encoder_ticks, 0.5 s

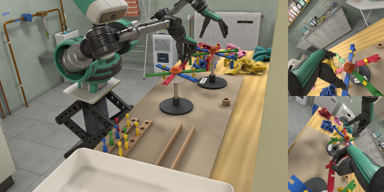R joints 130 27 -102 97 121 -53 -7, 477 65 204, -1 1 -100, 31 95 1, 7, tips 15 36 124, 24 58 125, 6 58 125, -10 41 61, -21 40 56. L joints 117 59 -76 100 75 -92 48, 562 274 266, 0 -1 -100, -98 -18 0, 96, tips 15 12 123, 21 -106 124, 4 -106 125, -13 -107 122, -28 -104 102. Torso joints 193. Base. Camera 851 -1135 640, -40 80 -44, 91 42 -7
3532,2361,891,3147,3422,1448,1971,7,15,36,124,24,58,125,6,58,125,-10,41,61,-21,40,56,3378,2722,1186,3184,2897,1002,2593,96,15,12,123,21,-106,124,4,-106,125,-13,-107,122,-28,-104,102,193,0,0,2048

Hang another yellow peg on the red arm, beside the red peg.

3527,2391,892,3187,3403,1491,1985,0,16,40,123,24,56,125,6,56,124,-10,41,61,-21,40,56,3378,2722,1186,3183,2897,1002,2592,96,15,12,123,21,-106,124,4,-106,125,-13,-107,122,-28,-104,102,193,0,0,2048
